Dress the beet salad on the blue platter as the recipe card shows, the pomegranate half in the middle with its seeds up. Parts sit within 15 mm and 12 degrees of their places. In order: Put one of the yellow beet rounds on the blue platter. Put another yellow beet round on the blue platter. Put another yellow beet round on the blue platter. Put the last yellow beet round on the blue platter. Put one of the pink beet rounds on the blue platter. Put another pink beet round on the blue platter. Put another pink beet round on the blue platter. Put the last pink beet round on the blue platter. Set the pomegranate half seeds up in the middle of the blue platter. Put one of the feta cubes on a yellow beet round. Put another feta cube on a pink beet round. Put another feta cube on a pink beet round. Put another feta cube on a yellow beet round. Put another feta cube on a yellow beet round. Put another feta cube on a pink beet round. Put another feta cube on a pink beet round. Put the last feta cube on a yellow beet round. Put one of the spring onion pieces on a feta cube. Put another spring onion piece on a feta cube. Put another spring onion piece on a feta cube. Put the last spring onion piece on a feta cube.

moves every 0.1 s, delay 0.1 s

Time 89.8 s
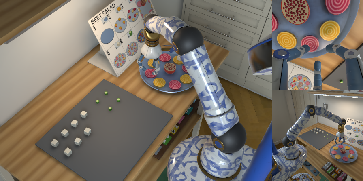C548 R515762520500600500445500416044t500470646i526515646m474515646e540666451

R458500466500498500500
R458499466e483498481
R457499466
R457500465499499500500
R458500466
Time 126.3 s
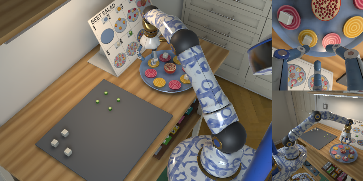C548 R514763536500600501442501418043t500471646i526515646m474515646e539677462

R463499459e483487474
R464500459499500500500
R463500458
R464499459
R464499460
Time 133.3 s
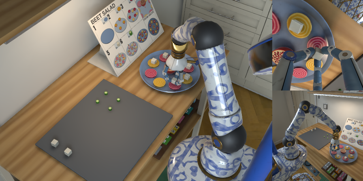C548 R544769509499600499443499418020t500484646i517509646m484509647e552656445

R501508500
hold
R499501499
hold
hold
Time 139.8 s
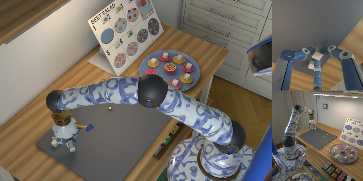C548 R436765424500600500441500419021t500482645i517509646m484509646e510672406

R531500540
R534500543
R533499543
R533499542500499499500
R533500543e513491515
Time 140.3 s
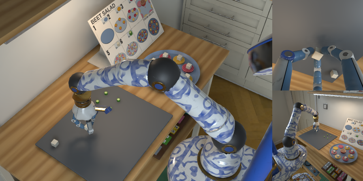C548 R452765444499600500441499419021t500482645i517509646m484509646e519664416

R533500543e512493514
R532500543
R533499544
R533499543
R533500543
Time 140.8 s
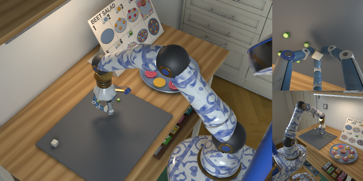C548 R471765468500600500441500419021t500482645i517509646m484509646e526661425

R533500543500499500500
R533500543i495499499
R533500543
R533500543501500500500e508504518
R532499542
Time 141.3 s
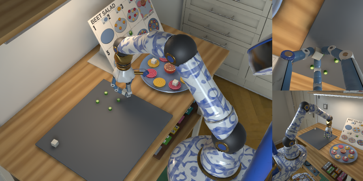C548 R489765491500600499442499418021t500482645i517509646m484509646e533661437

R532499542
R533500544
R532501543
R531502541
R527505536m505499499
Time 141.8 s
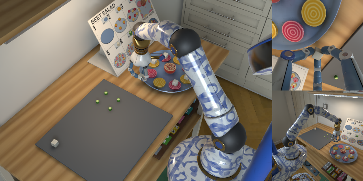C548 R507765514500600500442500418021t500482645i517509646m484509646e538665449

R522508529i494499498
R514511518501499500500
R507512509
R503510504i495498498m506499498
R501508501
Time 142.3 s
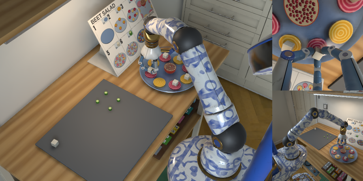C548 R517770528500600500443500418021t500482645i516509646m483509646e541672458

hold
R499501499
hold
hold
R500500500t500501500i496499499m504499499
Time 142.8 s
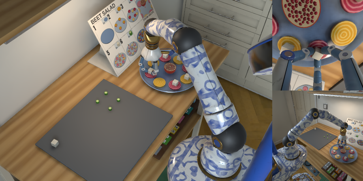C548 R518772528500600500443500418021t500482645i517509646m484509646e541672459

Ri499500500m501500500
Rt500499500i501500500m499500500
R500500500i501501500m499501500
Rt500498500i502501500m498501500
R500498500t500497500i502502500m498502500
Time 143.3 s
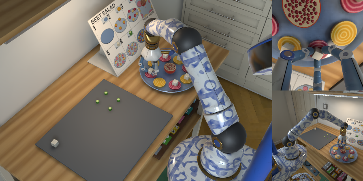C548 R518772528500600500443500418023t500481645i518509646m482509647e541672459

R500492500t500494500i505504500m494504500e498498497
R498484498t500492501i507505500m493505500e498495494
R490480489t500493501
R479480479t500495501
R470486469499499500500m498501500
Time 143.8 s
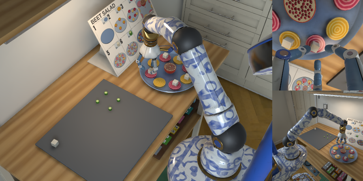C548 R514765525500600501443500418040t500472646i525514646m475514647e540670455

R465494463
R463498462500499500500t500499500
R462499461
R461499461500499500500
R462500461499499500500e484498480
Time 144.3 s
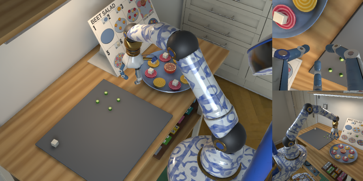C548 R495762505500600501444501417043t500470646i526514646m474515647e535664444

R462500461499499500500
R462500461
R462500461500499500500
R463500461
R462500461500499500500
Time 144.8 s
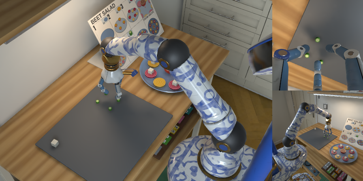C548 R474762484500600501446501416044t500470646i526514646m474515647e527664434

R462500461
R462500462499499501500
R462500461
R462500461500499500500e481513482
R461500461e480515482
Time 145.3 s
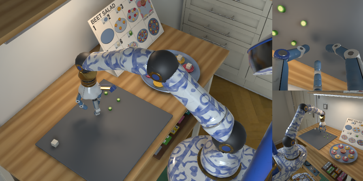C548 R452762463500600500447500415044t500470646i526514646m474515647e518667425

R461500461500499501500e481516484
R462500462
R462500461500499500500
R463501462500499500500
R466503465500499501500
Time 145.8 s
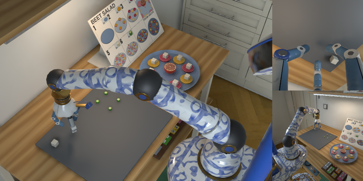C548 R431762442501600500448501414044t500470646i526514646m474515647e507678417

R470504470
R478506478499499501500
R486508486
R494506494
hold
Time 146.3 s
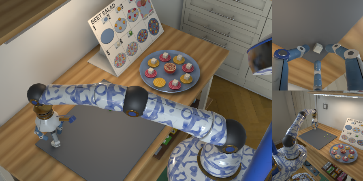C548 R419765429500600500449500414044t500470646i526514646m474515647e498692413

hold
hold
R499509501500499500500t500505500i495498500m505497500
R498518501500498500500t500511500i490495500m510494500
R499519501t500512500i490495500m510494500
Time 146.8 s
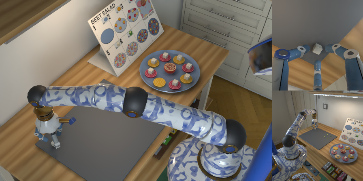C548 R419768429500600500450500413039t500473647i524514647m476514647e498693413

R501514500t500501499i498499499m502499499
R500507500t500504498i494496497m507496497
R500502500t500504498
R500500500t500505499
Ri495498499
